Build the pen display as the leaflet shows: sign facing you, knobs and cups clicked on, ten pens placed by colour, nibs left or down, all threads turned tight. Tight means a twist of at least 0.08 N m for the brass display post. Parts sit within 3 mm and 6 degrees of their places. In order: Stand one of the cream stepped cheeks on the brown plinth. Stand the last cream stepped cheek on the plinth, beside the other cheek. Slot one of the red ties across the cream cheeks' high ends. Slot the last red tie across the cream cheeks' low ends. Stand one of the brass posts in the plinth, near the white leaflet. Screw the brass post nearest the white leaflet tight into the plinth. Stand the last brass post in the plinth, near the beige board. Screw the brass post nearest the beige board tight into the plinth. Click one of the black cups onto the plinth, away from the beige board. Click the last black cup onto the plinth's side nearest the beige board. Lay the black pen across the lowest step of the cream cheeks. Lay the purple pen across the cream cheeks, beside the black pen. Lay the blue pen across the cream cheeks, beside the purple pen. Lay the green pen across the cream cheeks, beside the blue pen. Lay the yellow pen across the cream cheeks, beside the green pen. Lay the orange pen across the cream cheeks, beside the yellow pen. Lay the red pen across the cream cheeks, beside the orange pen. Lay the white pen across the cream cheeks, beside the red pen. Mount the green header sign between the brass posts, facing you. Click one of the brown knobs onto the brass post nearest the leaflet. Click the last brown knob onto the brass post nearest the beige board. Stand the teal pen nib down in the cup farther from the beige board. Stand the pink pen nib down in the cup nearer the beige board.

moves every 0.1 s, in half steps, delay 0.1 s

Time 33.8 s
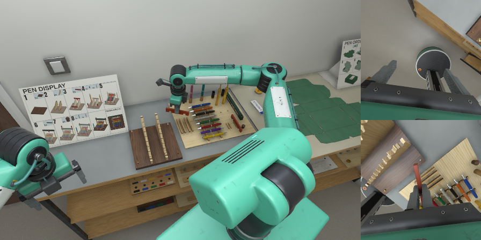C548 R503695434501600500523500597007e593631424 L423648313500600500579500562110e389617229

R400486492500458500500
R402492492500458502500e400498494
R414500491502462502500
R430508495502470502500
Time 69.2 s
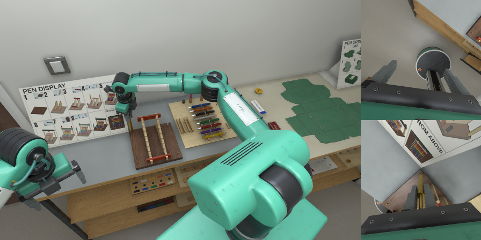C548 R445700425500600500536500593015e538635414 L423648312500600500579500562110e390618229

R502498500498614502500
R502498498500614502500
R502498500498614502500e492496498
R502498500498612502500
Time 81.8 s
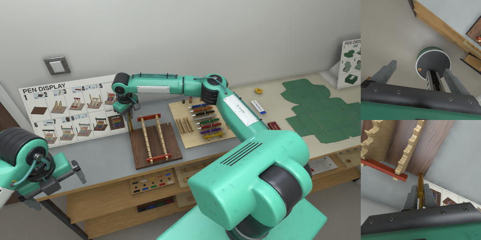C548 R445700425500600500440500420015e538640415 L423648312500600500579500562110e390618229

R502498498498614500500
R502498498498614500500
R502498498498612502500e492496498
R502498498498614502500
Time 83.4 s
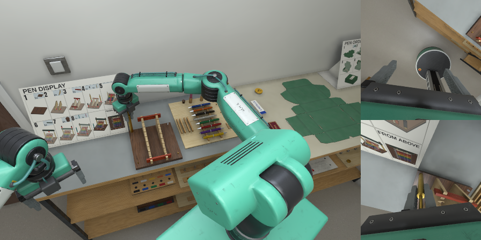C548 R445700425500600500577500564015e538635414 L423648312500600500579500562110e390618229

R502498500498614502500
R502496500498612502500e494496498
R502496500498612502500
R502496500498612502500
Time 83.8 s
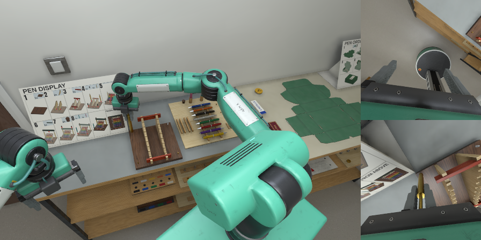C548 R445700425500600500600500497015e538634414 L423648312500600500579500562110e390618229

R502496500500614502500e492492496
R502496500500614502500
R502496500500614502500
R502496500500606502510e492492496
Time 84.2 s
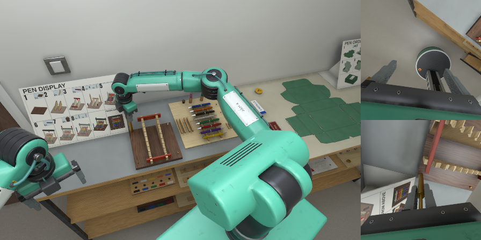C548 R445700425500600500558500419015e537632414 L423648312500600500579500562110e390618229

R502496500500568502508
R502496500500526502500
R504500498
R504500500500492500500
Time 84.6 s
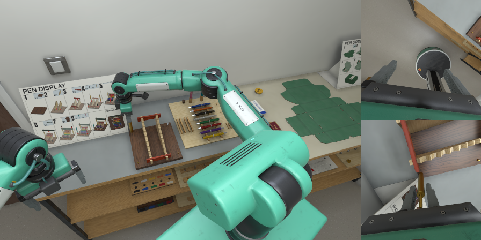C548 R445700425500600500521500402023e537630413 L423648312500600500579500562110e390618229

R504500500500456500500
R504498500500418500500
R504498498500396500500e496512500
R502498498502392500500
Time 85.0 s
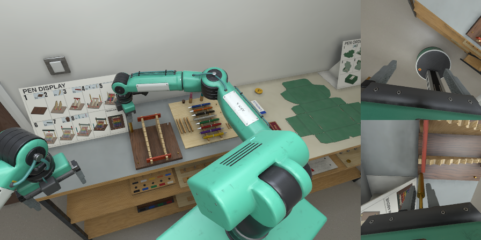C548 R445700425500600500557500418023e538632414 L423648312500600500579500562110e390618229

R502498498502392500500
R504500500500392500500e498514500
R504498500500394500500
R502498500500394500500e494504496
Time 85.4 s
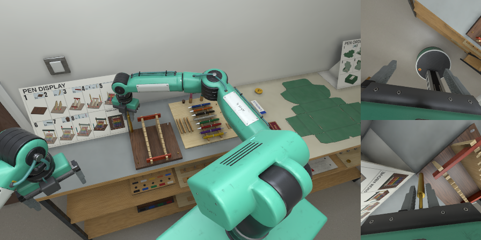C548 R445700425500600500596500473023e538633414 L423648312500600500579500562110e390618229

R502498500500392500500
R502496500502392500500
R504498498502392500500e496512500
R504498500502392500500
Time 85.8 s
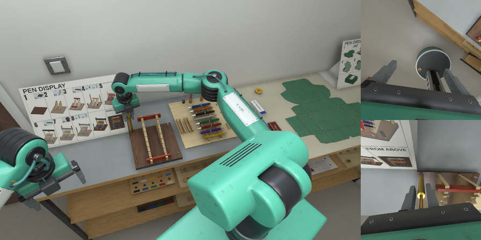C548 R445700425500600500582500557023e538635414 L423648312500600500579500562110e390618229

R504500500500392500500e494506498
R502500500500392500500
R502498500500392500500
R504498498502392500500e496512500
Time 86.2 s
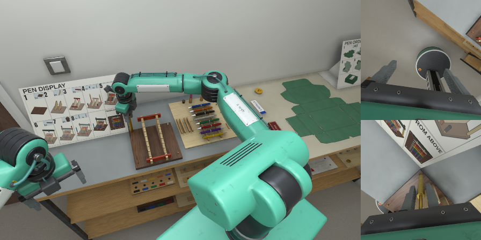C548 R445700425500600500518500598023e538636414 L423648312500600500579500562110e390618229

R504498500502394500500
R502496498500392500500e494502496
R502500500500392500500
R502498500502392500500
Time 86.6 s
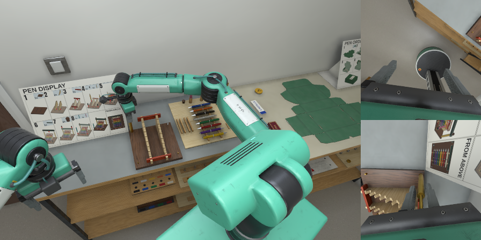C548 R445700425500600500444500583023e538637415 L423648312500600500579500562110e390618229

R504498500502392500500e498504498
R504498500500394500500
R504498500500392500500
R502498498500392500500e496508498
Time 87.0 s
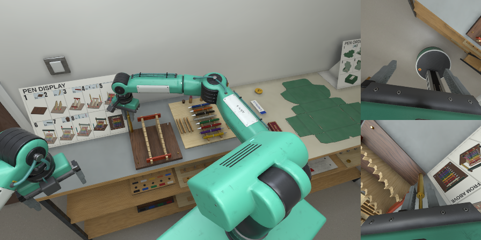C548 R445700425500600500404500529023e538638415 L423648312500600500579500562110e390619229

R502498498502394502500
R502498498500392502500e494500498
R504500500500392500500
R504496502502400500500
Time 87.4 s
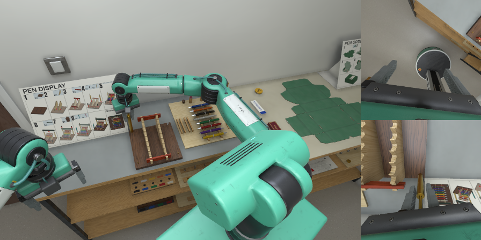C548 R445700425500600500412500453023e538639415 L423648312500600500579500562110e390618229

R504498500500434500500
R504500500500476500500
hold
hold
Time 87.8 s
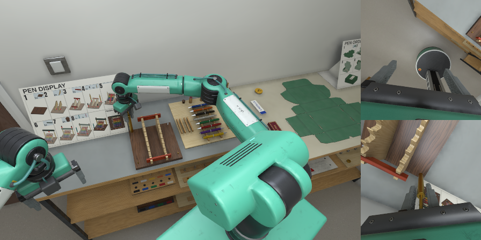C548 R445700425500600500444500417023e538640415 L423648312500600500579500562110e390618229

R502496498500500502476
hold
hold
hold
R502498500500508500500
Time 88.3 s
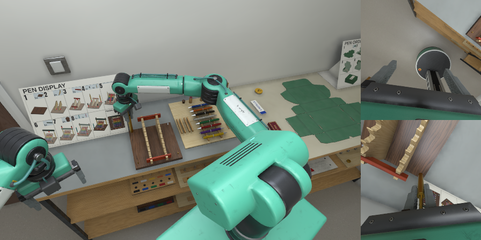C548 R445700425500600500444500417015e538640415 L423648312500600500579500562110e390618229

R502498500500544500500e494496496
R502498500500582500500
R502498500500602500500
R502498498500606502500e494496498
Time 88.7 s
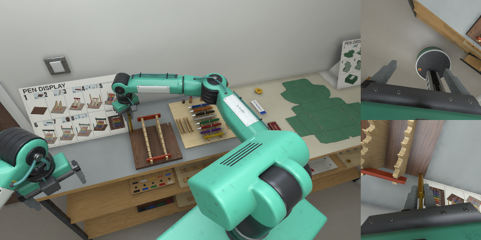C548 R445700425500600500428500430015e538639415 L423648312500600500579500562110e390618229

R502498498498606502500
R502498498498606502500
R502498498498606502500e494498498
R502498498498606502500
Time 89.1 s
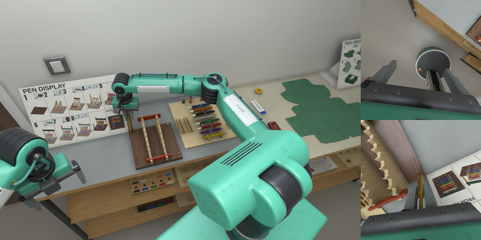C548 R445700425500600500400500509015e538639415 L423648312500600500579500562110e390618229

R502498498498606502500
R502498500498606502500
R502498500500606502500e496496498
R502498500500606502500
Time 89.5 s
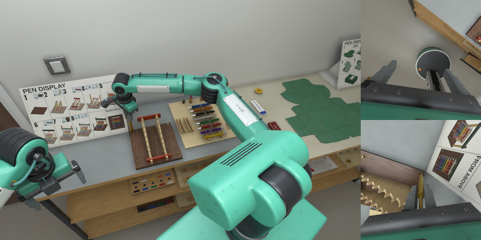C548 R445700425500600500435500576015e538638415 L423648312500600500579500562110e390618229

R502498500500606502500
R502498500500606502500e494498498
R502498500498606502500
R502498500498608502500e494496498
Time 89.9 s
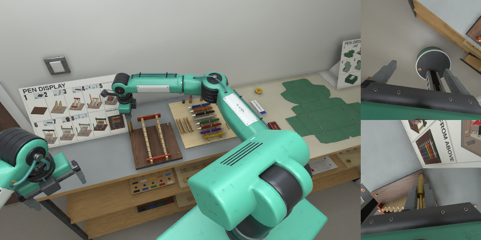C548 R445700425500600500506500600015e538637415 L423648312500600500579500562110e390618229

R502498500500606502500
R502498500500606500500e496496496
R502498500498606502500
R502498498498608502500e492490496
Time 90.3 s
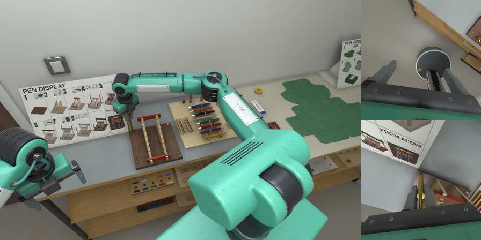C548 R445700425500600500567500574015e538636414 L423648312500600500579500562110e390618229

R502498500498606502500
R502498500498606502500
R502496500498606502500
R502496500498604502500e494496498
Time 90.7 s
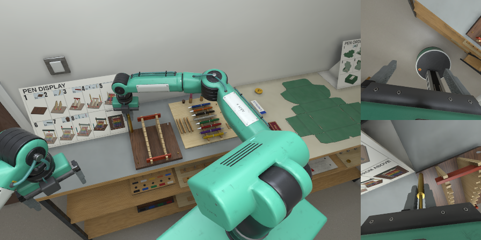C548 R445700425500600500600500496015e538634414 L423648312500600500579500562110e390618229

R502496500500594502500
R502496500500582502500
R502496500500572502500e496494496
R502496500500566502500
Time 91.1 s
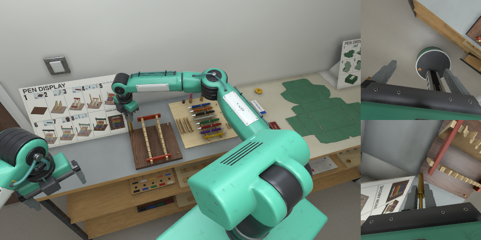C548 R445700425500600500575500434015e537633414 L423648312500600500579500562110e390618229

R502496500500560502500
R502496500500552502500
R502496500500532502500
hold
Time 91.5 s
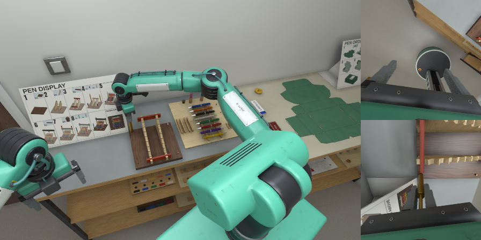C548 R445700425500600500541500409015e537632414 L423648312500600500579500562110e390618229

R502496500500504500500
hold
hold
R502496500500500500510
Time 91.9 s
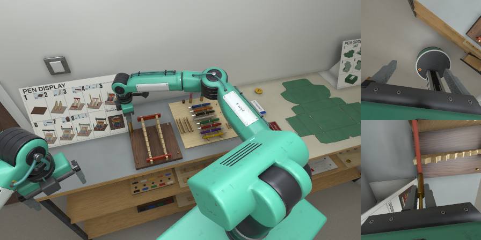C548 R445700425500600500535500407015e537632414 L423648312500600500579500562110e390618229

hold
hold
hold
R504496500
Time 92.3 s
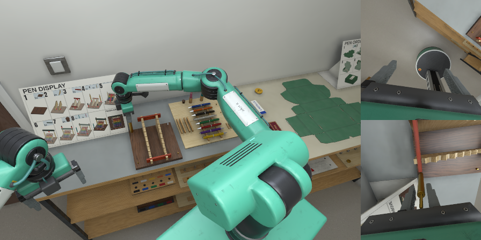C548 R445700425500600500535500406025e537632413 L423648312500600500579500562110e390618229

R504476500
R508454500
R524436507500492500500e518468503
R549434518500484500504e540464512
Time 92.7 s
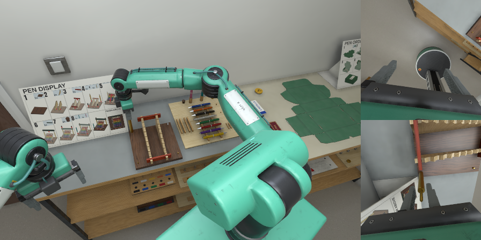C548 R446694425500600500536500407025e538629413 L423648312500600500579500562110e390618229

R573444531500476500500e565472522
R592466539500472500500e579486527
R600478544500468500500e587494527
R602480544500466500500e587496523
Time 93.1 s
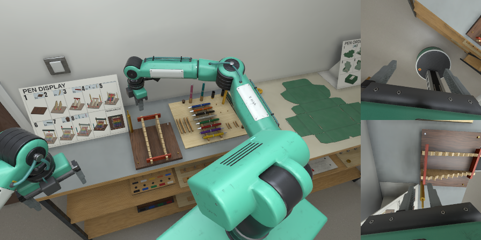C548 R461684432500600500552500415029e551623418 L423648312500600500579500562110e390618229

R600482542500466500500e587502519
R602484542500468498500e587500513
R602486544500468498500e582504509
R602488546498466500500e584504505
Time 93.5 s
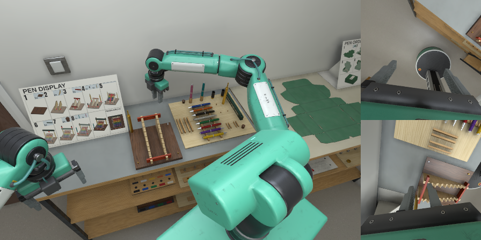C548 R482681442500600500571500430029e571622422 L423648312500600500579500562110e390618229

R600490544498466500500
R602490542500468498500
R602492542502468498500
R600492542500466500500
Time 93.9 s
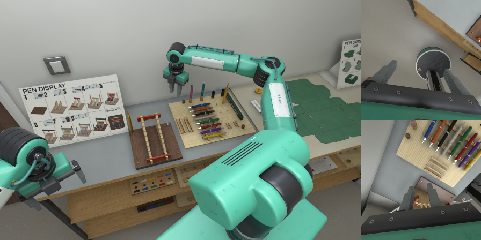C548 R503679452500600500586500449029e590623423 L423648313500600500579500562110e390618229

R602492544500466500500e568510491
R602494544500466500500e566506488
R602496544500466498500
R600496542500466498500
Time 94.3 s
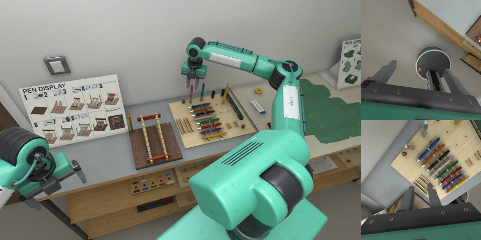C548 R524678461500600500596500472029e606626421 L423648313500600500579500562110e390618229

R600498542502468500500
R602498542502468500500
R602502542500466500500e547508482
R600502542500466498500
